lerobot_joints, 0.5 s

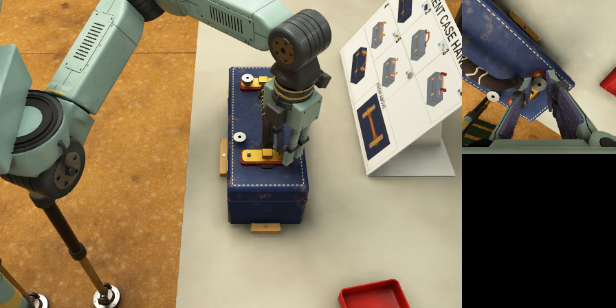R joints -62 114 74 107 62 97 -88, 659 15 964, 0 0 -100, 60 -80 0, 24. Torso joints 578. Base. Camera 521 -524 1639, 4 62 -78, 100 -8 -1
{"j1.pos": -61.7, "j2.pos": 113.5, "j3.pos": 73.8, "j4.pos": 107.4, "j5.pos": 62.5, "j6.pos": 97.2, "j7.pos": -87.7, "grip.pos": 20, "t1.pos": 577.8, "forward.pos": 0.0, "left.pos": 0.0, "turn_left.pos": 0.0}

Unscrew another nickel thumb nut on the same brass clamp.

{"j1.pos": -59.0, "j2.pos": 106.7, "j3.pos": 68.5, "j4.pos": 106.9, "j5.pos": 67.0, "j6.pos": 104.6, "j7.pos": -49.1, "grip.pos": 25, "t1.pos": 578.4, "forward.pos": 0.0, "left.pos": 0.0, "turn_left.pos": 0.0}
